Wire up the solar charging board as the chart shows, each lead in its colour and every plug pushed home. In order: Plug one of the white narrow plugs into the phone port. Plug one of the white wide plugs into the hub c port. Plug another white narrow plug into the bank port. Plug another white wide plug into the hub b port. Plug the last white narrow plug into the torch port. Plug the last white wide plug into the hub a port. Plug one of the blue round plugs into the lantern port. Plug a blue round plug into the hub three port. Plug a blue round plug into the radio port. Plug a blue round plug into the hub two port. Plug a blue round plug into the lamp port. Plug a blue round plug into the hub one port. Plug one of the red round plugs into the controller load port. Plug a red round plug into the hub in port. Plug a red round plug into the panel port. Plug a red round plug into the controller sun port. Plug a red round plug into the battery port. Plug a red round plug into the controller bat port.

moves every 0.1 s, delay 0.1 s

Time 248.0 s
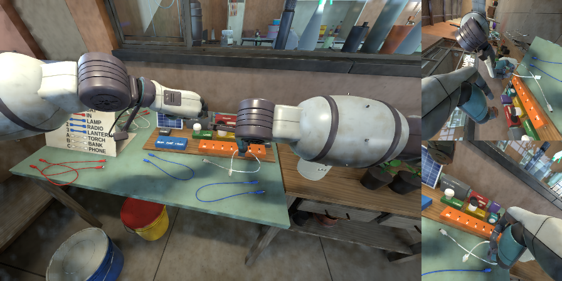C542 R528595349502600507533492594000t524548634i528564636m509556580e629547287 L485567354516569570401512510011t521464653i523420655m509445593e343535285

R504445506503497499500e503471498
R506446507503497499500e505474496
R507446508503497499500e505474495
R508446509503497499500e505473494
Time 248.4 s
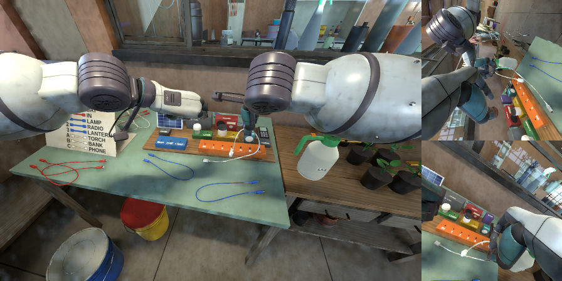C542 R530575352503599512530488595000t524548634i528564636m509556580e631538286 L485567354516569570401512510011t521464653i523420655m509445593e343535285

R509446511504497499500e503473494
R509447511504497499500e505476493
R509448511504497499500e505476493
R510447512504497499500
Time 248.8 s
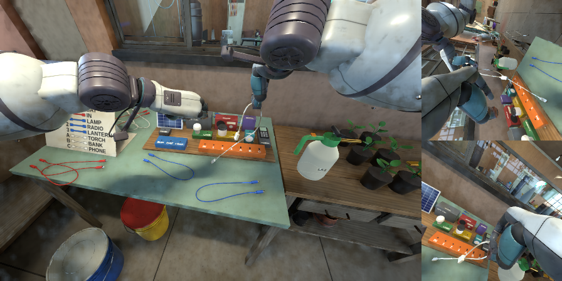C542 R534553356504599517525483595000t524548634i528564636m509556580e632527283 L485567354516569570401512510011t521464653i523420655m509445593e343535285

R511446513504497499500
R511448513503497499500e501479494
R511448513504497499500e500478494
R511448512504497499500e499480495
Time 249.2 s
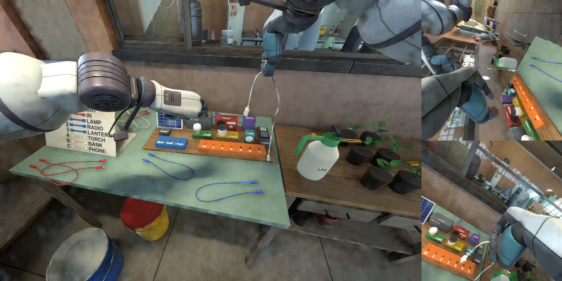C542 R538532361505598521520478595000t524548634i528564636m509556580e633518281 L485567354516569570401512510011t521464653i523420655m509445593e343535285

R511449511504497500500e499482495
R510454511503497500500e498483496
R509457510503498499500e499484496
R507464509503498499500e498488498
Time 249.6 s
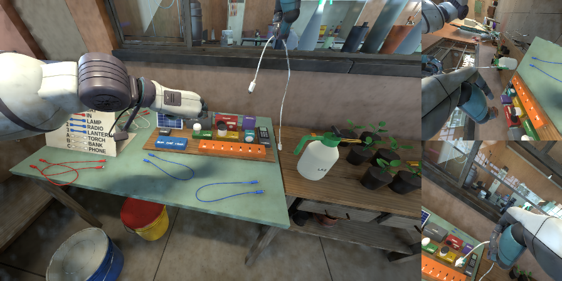C542 R542512366504596526516474595000t524548634i528564636m509556580e633511279 L485567354516569570401512510011t521464653i523420655m509445593e343535285

R505471507503498500500e498490498
R503482505502499500500
hold
hold
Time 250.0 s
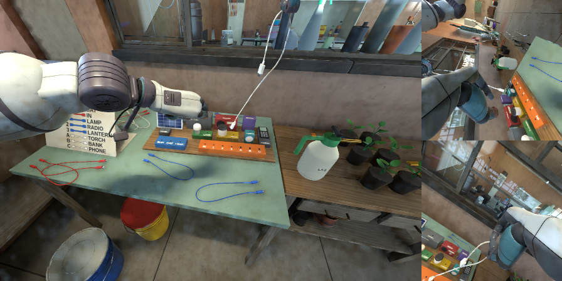C542 R544501368504596529514471595000t524548634i528564636m509556580e632506278 L485567354516569570401512510011t521464653i523420655m509445593e343535285

hold
hold
hold
hold
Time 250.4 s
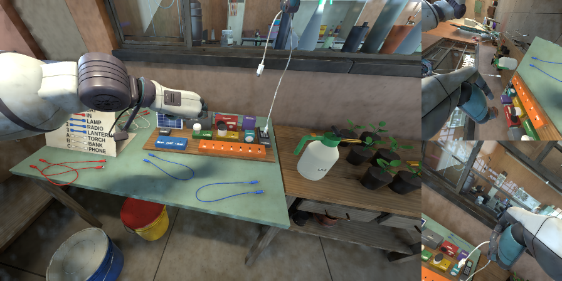C542 R544501368504596529514471595000t524548634i528564636m509556580e632506278 L485567354516569570401512510011t521464653i523420655m509445593e343535285

R504500505
R509500511
R513500517
R514499519 L502501501
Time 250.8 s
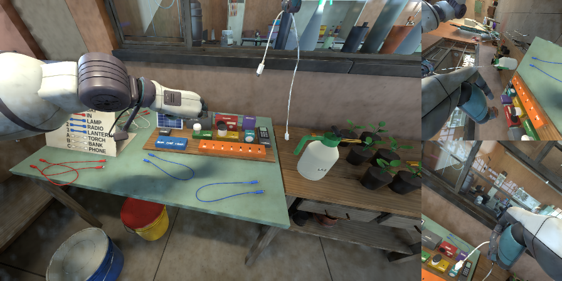C542 R547501371504596529514471595000t524548634i528564636m509556580e632507278 L485567354516569570401512510011t521464653i523420655m509445593e343535285

R514499520 L513502504
R514499520 L527503507
R517501523 L540505510501501500500
R520502527e500503501 L548507512e537502543
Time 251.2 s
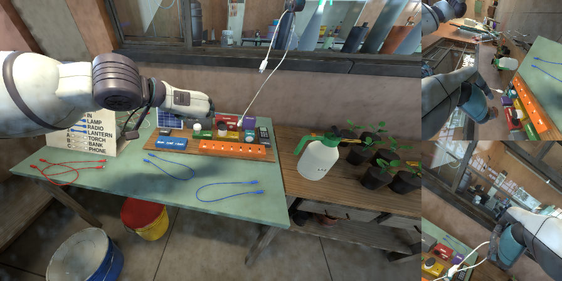C542 R552501379504596529514471595000t524548634i528564636m509556580e632508279 L492568356516569570401512510011t521464653i523420655m509445593e347535291

R521505529e501503501 L553507513e544503547
R520505527 L554507514e548504545
R518505524 L554507513e550507542
R515502520 L554506513e550508538
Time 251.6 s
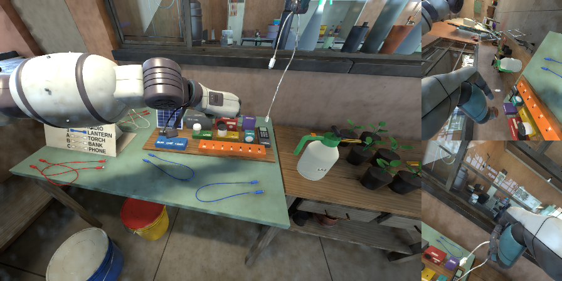C542 R561503390504596528514471595000t524548634i528564636m509556580e632510280 L514571361516569570401512510011t521464653i523420655m509445593e364537308

R512501517 L555507513e551508535
R511501515 L555507513e553508532
R508504512 L554507514e552508528
R506507508 L554507515e553509525
